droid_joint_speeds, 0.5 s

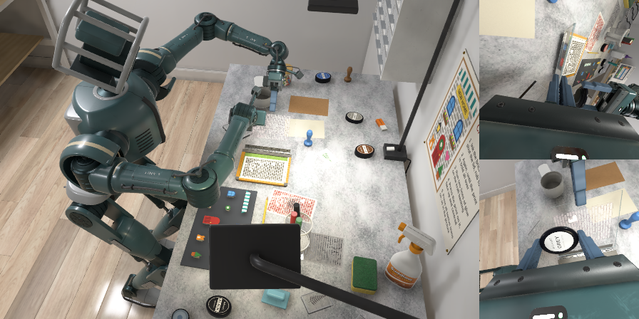R joints 94 7 -91 91 -79 45 -10, 411 194 137, -1 71 -71, 100 1 0, 69. L joints 105 68 -111 88 -39 72 9, 471 287 117, 1 -71 -70, 0 -70 71, 3. Torso joints 271. Base. Camera 590 -864 1086, -14 67 -73, 98 19 -2

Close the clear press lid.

[0.01, 0.71, 0.14, 0.53, 0.17, 0.17, -0.19, 0.44, 0.20, -0.10, -0.03, 0.16, -0.29, 0.00, 0.37, 1.00, 0.000, 0.000, 0.000, 0.000]
